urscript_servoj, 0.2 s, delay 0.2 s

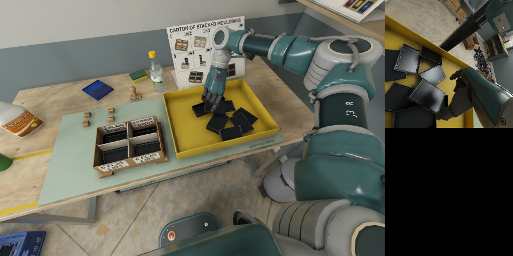R joints 96 45 -108 73 125 -94 -138, 543 -228 122, 19 10 -98, -93 35 -14, 62, tips 15 -5 124, 15 99 125, 6 44 74, -10 40 66, -21 39 60. Torso joints 647. Base. Camera 123 -23 577, 55 -15 -83, -26 -97 0
servoj([1.6840, 0.7777, -1.8794, 1.2681, 2.1767, -1.6327, -2.4094])
rq_move(91)
set_thumb([0.015, -0.005, 0.124])
set_index([0.015, 0.099, 0.125])
set_middle([0.006, 0.044, 0.074])
set_ring([-0.010, 0.040, 0.066])
set_little([-0.021, 0.039, 0.060])
set_torso([0.647])
set_base([0.000, 0.000, 0.0000])

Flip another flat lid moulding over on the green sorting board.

servoj([1.6450, 0.7319, -1.9133, 1.2118, 2.1519, -1.5691, -2.4353])
set_index([0.015, 0.100, 0.125])
set_torso([0.649])
set_base([0.000, 0.000, -0.0002])
